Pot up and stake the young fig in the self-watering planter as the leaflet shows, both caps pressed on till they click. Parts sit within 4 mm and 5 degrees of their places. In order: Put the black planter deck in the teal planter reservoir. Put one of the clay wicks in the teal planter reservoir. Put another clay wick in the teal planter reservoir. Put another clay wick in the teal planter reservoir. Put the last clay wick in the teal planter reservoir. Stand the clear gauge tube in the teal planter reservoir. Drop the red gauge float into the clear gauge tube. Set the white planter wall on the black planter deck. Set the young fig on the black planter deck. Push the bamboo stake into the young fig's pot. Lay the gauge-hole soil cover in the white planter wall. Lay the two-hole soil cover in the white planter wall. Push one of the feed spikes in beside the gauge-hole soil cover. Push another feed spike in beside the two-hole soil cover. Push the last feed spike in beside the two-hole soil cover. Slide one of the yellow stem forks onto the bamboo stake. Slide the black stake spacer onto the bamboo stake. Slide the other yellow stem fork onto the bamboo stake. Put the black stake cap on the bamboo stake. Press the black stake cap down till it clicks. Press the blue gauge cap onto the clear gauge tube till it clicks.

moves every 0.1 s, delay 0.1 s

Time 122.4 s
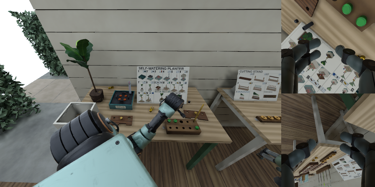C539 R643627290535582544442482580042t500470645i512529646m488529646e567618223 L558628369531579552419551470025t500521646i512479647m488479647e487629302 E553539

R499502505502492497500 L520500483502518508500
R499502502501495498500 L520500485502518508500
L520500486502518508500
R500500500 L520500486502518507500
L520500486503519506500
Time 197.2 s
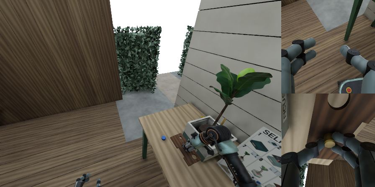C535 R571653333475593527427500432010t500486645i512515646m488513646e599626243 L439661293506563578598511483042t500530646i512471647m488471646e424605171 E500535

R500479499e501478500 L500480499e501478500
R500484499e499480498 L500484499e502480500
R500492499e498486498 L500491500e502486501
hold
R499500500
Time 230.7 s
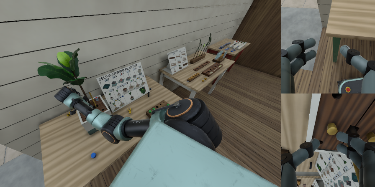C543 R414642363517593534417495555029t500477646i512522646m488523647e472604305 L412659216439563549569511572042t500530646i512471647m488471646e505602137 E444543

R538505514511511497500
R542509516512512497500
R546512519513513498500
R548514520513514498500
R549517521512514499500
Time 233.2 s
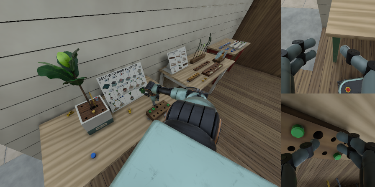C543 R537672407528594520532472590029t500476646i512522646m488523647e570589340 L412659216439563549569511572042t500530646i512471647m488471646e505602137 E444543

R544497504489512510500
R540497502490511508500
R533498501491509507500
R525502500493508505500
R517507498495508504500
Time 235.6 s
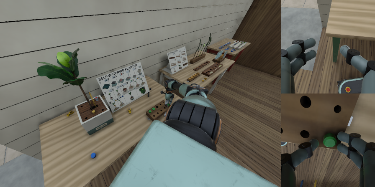C543 R564682407511599492559500581032t500475646i512524646m488524647e569588342 L412659216439563549569511572042t500530646i512471647m488471646e505602137 E444543

hold
Rt500504500i500497500m500496500
Rt500505500i500496500m500495500
Rt500505500m500495500
Rt500505500i500496500m500495500
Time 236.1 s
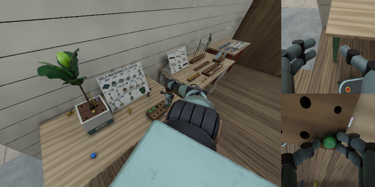C543 R564682407511599492559500581026t500478646i512522646m488520647e568589342 L412659216439563549569511572042t500530646i512471647m488471646e505602137 E444543

Rt500505500i500496500m500495500
Rt500505500i500496500m500495500
Rt500503500i500496500m500499500
Rt500500499i500496501
Ri500496500m500500499
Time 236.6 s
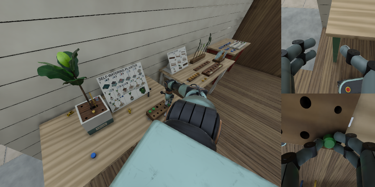C543 R564682407511599492559500581018t500483646i512518646m488517647e568589342 L412659216439563549569511572042t500530646i512471647m488471646e505602137 E444543

Rt500505498i500498499m500495498
Rt500512496i500493497m500490497
Rt500518493i500489495m500486495
Rt500517493i500487495m500485495
hold
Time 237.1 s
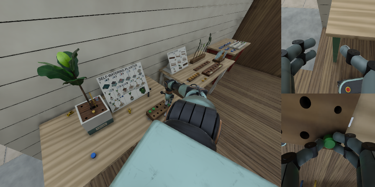C543 R564682407511599492559500581014t500485645i512516646m488517647e568589342 L412659216439563549569511572042t500530646i512471647m488471646e505602137 E444543

Rt500513494i500491497m500487495
Rt500511496i500493498m500489496
hold
R500500500
R500495500
R500489500
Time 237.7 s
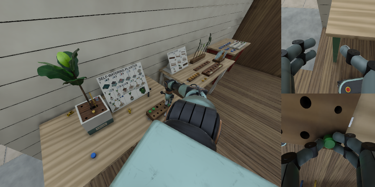C543 R564682407511599492559500581014t500485645i512516646m488516647e568589342 L412659216439563549569511572042t500530646i512471647m488471646e505602137 E444543

R500485500
R500486499
R500485499
R499484500
R498482500500499500500
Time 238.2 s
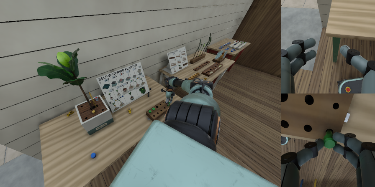C543 R564674407511599492559500581014t500485645i512516646m488516647e572581343 L412659216439563549569511572042t500530646i512471647m488471646e505602137 E444543

R496482501500498500500
R490486502499494500500
R484491503499490500500
R478493503500487500500
R476493503500485500500
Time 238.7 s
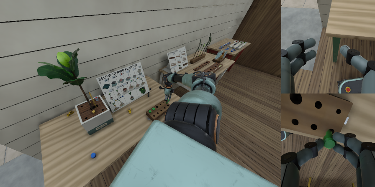C543 R559667408512599493550500587014t500485645i512516646m488516647e573572346 L412659216439563549569511572042t500530646i512471647m488471646e505602137 E444543

R472493503500482500500
R470494501500481500500
R471495500500481499500
R472495499500481499500
R472496498500480500500
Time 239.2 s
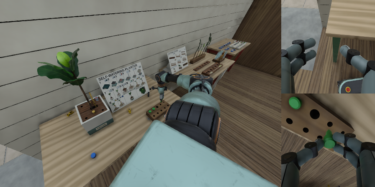C543 R545663410515599497520500598014t500485645i512516646m488516647e571576346 L412659216439563549569511572042t500530646i512471647m488471646e505602137 E444543

R472495497500480500500
R473496495500480500500
R474496494500480499500
R474498493500480499500t500512495i500494498m500488496
R474498492500481500500
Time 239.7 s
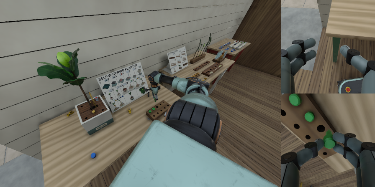C543 R531661408516599503483500599014t500485645i512516646m488516647e568582345 L412659216439563549569511572042t500530646i512471647m488471646e505602137 E444543

R476498491500481500500
R477498490501481500500
R478498489501481499500
R479498488500481499500
R479499488500481500500
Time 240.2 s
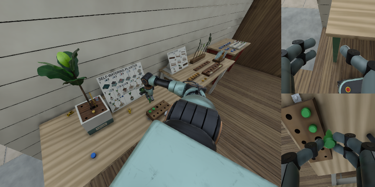C543 R519659403515598509451500587014t500485645i512516646m488516647e566587344 L412659216439563549569511572042t500530646i512471647m488471646e505602137 E444543

R479499486500480500500
R480499485500480500500
R481499485500480500500
R482500485501481500500
R482500484501481499500
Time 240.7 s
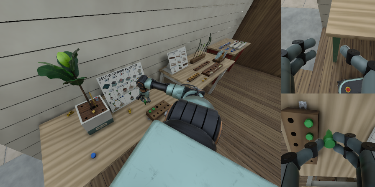C543 R508658396511598514423500564014t500485645i512516646m488516647e566591342 L412659216439563549569511572042t500530646i512471647m488471646e505602137 E444543

R483500482501480499500
R484500482501481500500
R485500482500481500500
R486500482500481500500
R487500481500480500500
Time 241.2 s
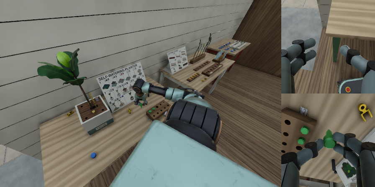C543 R500658387506598518406500533014t500485645i512516646m488516647e566595339 L412659216439563549569511572042t500530646i512471647m488471646e505602137 E444543

R488500481501480500500
R488501480501481500500
R488501480501481500500
R489501480500481500500
R490500480500480500500i500495499m500488495
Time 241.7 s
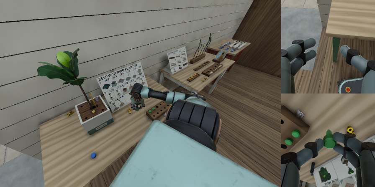C543 R493658377499598521400500498014t500485645i512516646m488516647e567597336 L412659216439563549569511572042t500530646i512471647m488471646e505602137 E444543

R491500479501481501500
R492501479501481501500
R492501479500480500500
R492501480500481500500
R492501479501480501500
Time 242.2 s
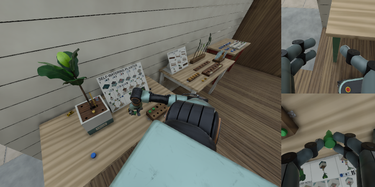C543 R488658366491598520407499463014t500485645i512516646m488516646e570598334 L412659216439563549569511572042t500530646i512471647m488471646e505602137 E444543

R494501480501481501500
R495501479500480500500
R495501480500481500500
R494501480500481501500
R495501480500481501500
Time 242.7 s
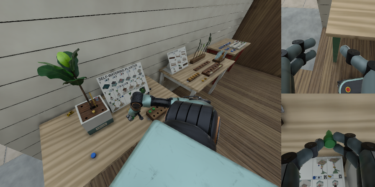C543 R485658356484597517425499433014t500485645i512516646m488516646e572599331 L412659216439563549569511572042t500530646i512471647m488471646e505602137 E444543

R496501480500480501500
R496501480501480501500
R497501481501480501500
R497501481500481501500
R497501481500480500500
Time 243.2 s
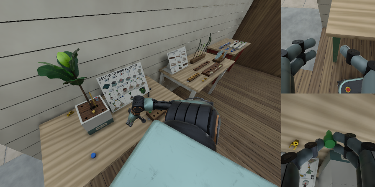C543 R483658346477597511454499411014t500485645i512516646m488516646e575599329 L412659216439563549569511572042t500530646i512471647m488471646e505602137 E444543

R497501481500480501500
R498501482500481501500
R498501483500481501500
R498501483500481501500
R498501483500480501500
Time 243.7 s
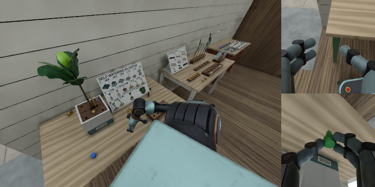C543 R482658336473596502487499401014t500485645i512516646m488516646e576600326 L412659216439563549569511572042t500530646i512471647m488471646e505602137 E444543

R499501483500480500500
R499501484500480500500
R499501485500481501500
R499501485499481501500
R499501485499481501500
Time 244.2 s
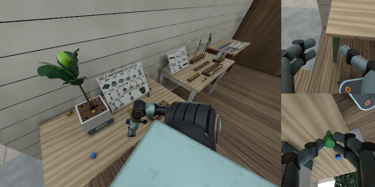C543 R481658328473596493523499403014t500485645i512516646m488516646e576604322 L412659216439563549569511572042t500530646i512471647m488471646e505602137 E444543

R499501486500480501500
R499501486500480500500
R500501486500481500500
R500501486499481501500
R500501487499481501500
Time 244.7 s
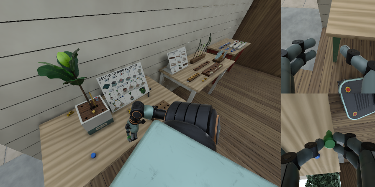C543 R481658320476596483555499417014t500485645i512516646m488516646e573610316 L412659216439563549569511572042t500530646i512471647m488471646e505602137 E444543

R499501490500483500500
R499501491500485500500
R500501493500488500500
R500501494499491500500
R500501497499495500500
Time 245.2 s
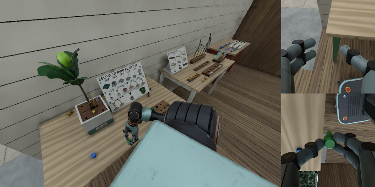C543 R481658315481595477576499434014t500485645i512516646m488516646e568616310 L412659216439563549569511572042t500530646i512471647m488471646e505602137 E444543

R500501499500498500500
hold
R500501499
hold
B500496505
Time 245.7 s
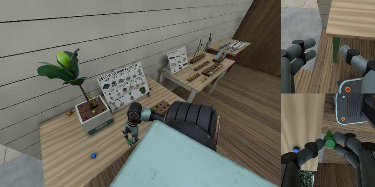C543 R481658314482595476578499437014t500485645i512516646m488516646e567617309 L412659216439563549569511572042t500530646i512471647m488471646e505602137 E444543

B499490515
B499481526
B499474536
B499466546
B499460555
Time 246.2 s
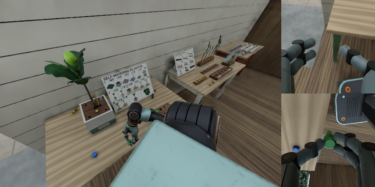C543 R481658315482595476577499437014t500485645i512516646m488516646e568618307 L412659216439563549569511572042t500530646i512471647m488471646e503602136 E444543

B499455562
B500451569
B500448574
B501443581
B501441584
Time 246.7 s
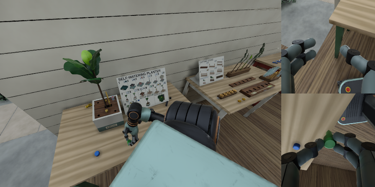C543 R481658315482595476577499437014t500485645i512516646m488516646e568618306 L412659216439563549569511572042t500530646i512471647m488471646e501602135 E444543

B501440584
B500441582
B500441582
B500443580
B500448574
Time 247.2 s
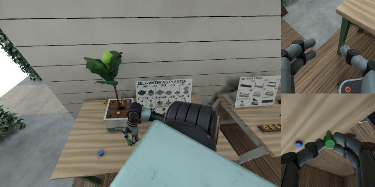C543 R481658314482595476577499437014t500485645i512516646m488516646e568618305 L412659216439563549569511572042t500530646i512471647m488471646e501602135 E444543

B500452569
B499456561
B499463552
B499469544
B499477534
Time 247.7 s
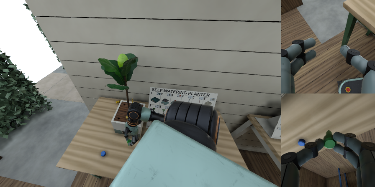C543 R481658314482595476577499437014t500485645i512516646m488516646e567618306 L412659216439563549569511572042t500530646i512471647m488471646e502602135 E444543

B499483523
B500492511
hold
hold
hold
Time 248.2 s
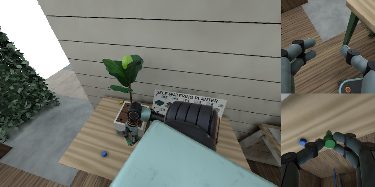C543 R481658314482595476577499437014t500485645i512516646m488516646e567618309 L412659216439563549569511572042t500530646i512471647m488471646e505602137 E444543

hold
hold
R506503497497500497500
R512505493494501495500
R518507489492501492500
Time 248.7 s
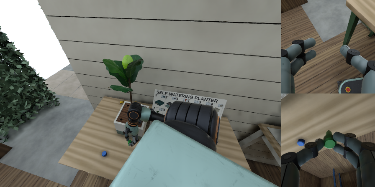C543 R483658313484595473577495437014t500485645i512516646m488516646e567617309 L412659216439563549569511572042t500530646i512471647m488471646e505602137 E444543

R524507486490501491500
R530506484488501489500
R534504484487501487500
R535502486487501486500
R535499489488501486500
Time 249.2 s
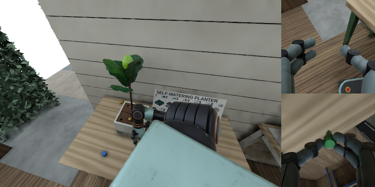C543 R498661306501590455573469439014t500485645i512516646m488516646e573611313 L412659216439563549569511572042t500530646i512471647m488471646e505602137 E444543

R534496494488502485500
R533494499489502485500
R529492506491502485500
R525489512493503486500
R518487521495504488500
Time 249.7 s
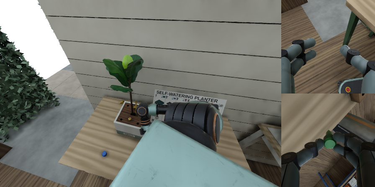C543 R515657305521577439558440445014t500485645i512516646m488516646e579599324 L412659216439563549569511572042t500530646i512471647m488471646e505602137 E444543

R513486529497504489500
R505485537500505491500
R499484544504505494500
R492484548507506497500
R488484549508506500500
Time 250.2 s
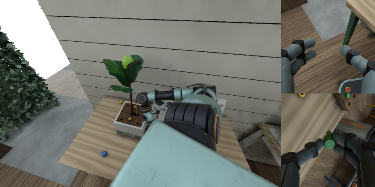C543 R519649323527573437543433440014t500485645i512516646m488516646e576584338 L412659216439563549569511572042t500530646i512471647m488471646e505602137 E444543

R484485549509505503500
R482486548510504505500
R481486546511504506500t500513495m500487495
R480486547512504507500t500514494m500486495
R479486546512503509500t500516493i500493498m500485494
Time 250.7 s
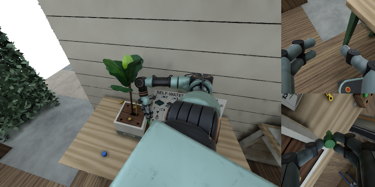C543 R510641348516584449541447426014t500485645i512516646m488516646e571575346 L412659216439563549569511572042t500530646i512471647m488471646e505602137 E444543

R478487546512503510500t500517492i500491497m500483493
R477489545513503511500
R474490544514502512500
R470494541514501512500
R467498536512501512500
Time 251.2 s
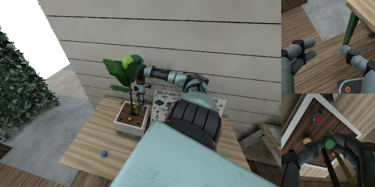C543 R497634373497595469545474415014t500486645i512516646m488516646e566577349 L412659216439563549569511572042t500530646i512471647m488471646e505602137 E444543

R465503527511500511500
R465507518509499509500
R467510509507498508500
R472512502505498506500
R481514498
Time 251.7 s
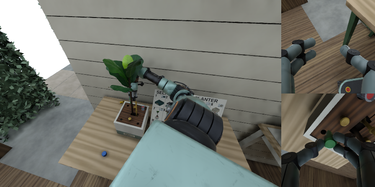C543 R480636384481597483549495413014t500486645i512516646m488516646e554593347 L412659216439563549569511572042t500530646i512471647m488471646e505602137 E444543

R489515498
R497510498500500501500
hold
hold
hold
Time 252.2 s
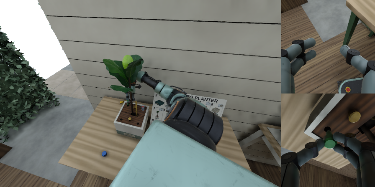C543 R475641384479596484550497413014t500486645i512516646m488516646e549598344 L412659216439563549569511572042t500530646i512471647m488471646e505602137 E444543

R500502501
R500503501
R500503501
R500503500
R499504499
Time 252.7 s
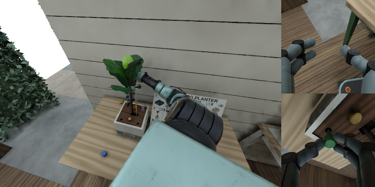C543 R476642384479596484550497413014t500486645i512516646m488516646e549599344 L412659216439563549569511572042t500530646i512471647m488471646e505602137 E444543

R499506499
R499508499
R499510499
R498514498
R498517498
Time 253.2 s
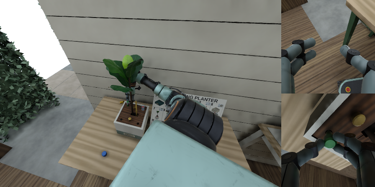C543 R475646384479596484550497413014t500486645i512516646m488516646e548600343 L412659216439563549569511572042t500530646i512471647m488471646e505602137 E444543

R498516498
R498513499501500500500
R499508499
hold
hold
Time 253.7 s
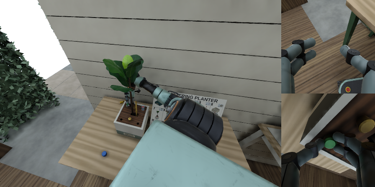C543 R474652383479597485550498413014t500486645i512516646m488516646e546604341 L412659216439563549569511572042t500530646i512471647m488471646e505602137 E444543

hold
R500501500t500508497i500496499m500491497
R500500500t500501500i500499500m500499500
Rt500499500i500501500m500501500
R500499500t500498500i500503500m500503500
R502493501t500497500i500504500m500504500
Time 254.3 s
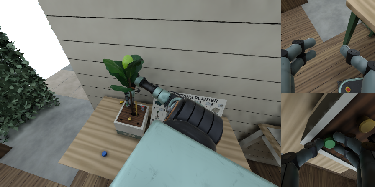C543 R474651383479597485550498413017t500483645i512517646m488518647e546604341 L412659216439563549569511572042t500530646i512471647m488471646e505602137 E444543

R504485501t500492500i500507500m500507500
R508480502500500499500m500505500
R512479500499501498500i500503500
R521481497498502494500i500501500
R531485493498504490500
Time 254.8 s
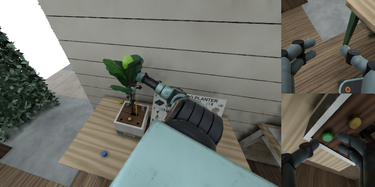C543 R478643384481597485549496413031t500476645i512524646m488524647e550599344 L412659216439563549569511572042t500530646i512471647m488471646e505602137 E444543

R537492487497505487500
R542495481496506485500
R541499477496507483500
R540502475496507482500
R538505473496507482500
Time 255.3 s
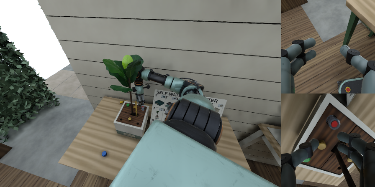C543 R499639375504598480536480409032t500475645i512524646m488525647e563585347 L412659216439563549569511572042t500530646i512471647m488471646e505602137 E444543

R536506471496507482500
R535507468496508481500
R534508467497508482500
R533509464498508482500
R532510462498508482500
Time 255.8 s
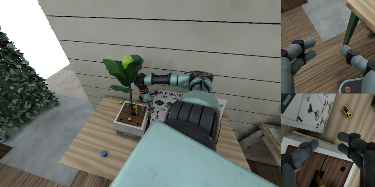C543 R518642359532591473515467407032t500475645i512524646m488525647e570572348 L412659216439563549569511572042t500530646i512471647m488471646e505602137 E444543

R532512458499510483500
R531514456500511484500
R528514454500512485500
R526515453500513487500
R524516452502514489500
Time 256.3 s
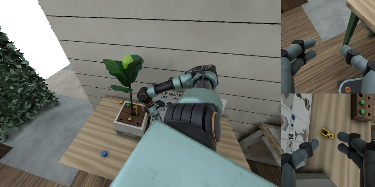C543 R534649337551578464487466407032t500475645i512524646m488525647e573564348 L412659216439563549569511572042t500530646i512471647m488471646e505602137 E444543

R520518450503516490500
R514517452503518492500
R510517454504519494500
R506516460505519496500
R502516462505519497500
